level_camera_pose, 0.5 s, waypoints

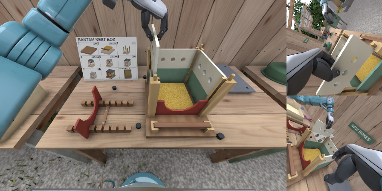R 399 125 200, -14 97 21, -54 -25 80, 58, tips 15 10 124, 23 83 126, 6 83 125. L 41 128 410, 9 95 31, -100 7 6, 4, tips 16 -38 123, 23 -57 125, 7 -57 124. Base. Head 0 48. Camera 495, 0 74 67, 100 0 0
R600531300486597521446475580058t500500500i500500500m500500500 L510532353509595531400507506004t500500500i500500500m500500500 B500500500 E500500

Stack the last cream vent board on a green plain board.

L510548353508595531400507505000t501482493i498511496m499509496
